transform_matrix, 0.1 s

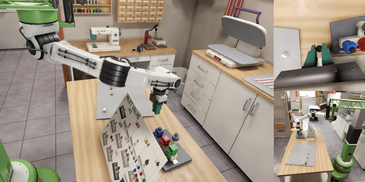R 852 -114 123, 0 0 -100, 16 -99 0, 17. Base. Camera 466 -865 769, 28 80 -53, 95 -29 7
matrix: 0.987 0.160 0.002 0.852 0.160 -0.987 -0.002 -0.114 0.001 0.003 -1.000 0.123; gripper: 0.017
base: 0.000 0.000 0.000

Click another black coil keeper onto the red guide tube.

matrix: 0.987 0.159 0.002 0.849 0.159 -0.987 -0.004 -0.170 0.001 0.004 -1.000 0.127; gripper: 0.000
